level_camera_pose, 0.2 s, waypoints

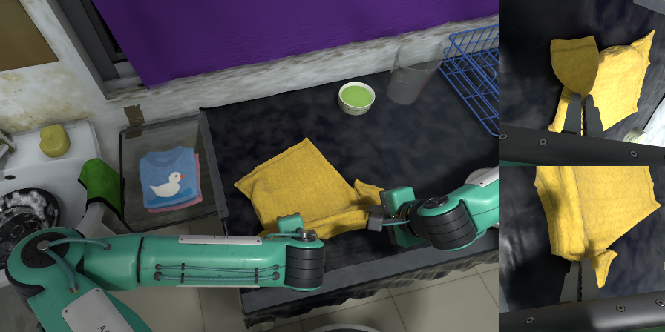R 244 717 313, -27 84 48, -21 -54 82, 2. L 52 719 267, -1 83 55, -21 -54 81, 3. Base. Camera 1536, -5 85 53, 100 6 0
R561679328473584548479446582002 L513680317499583555479446581003 B500500500

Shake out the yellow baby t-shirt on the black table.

R564685321474583548479446582001 L516686309498583555480446581003
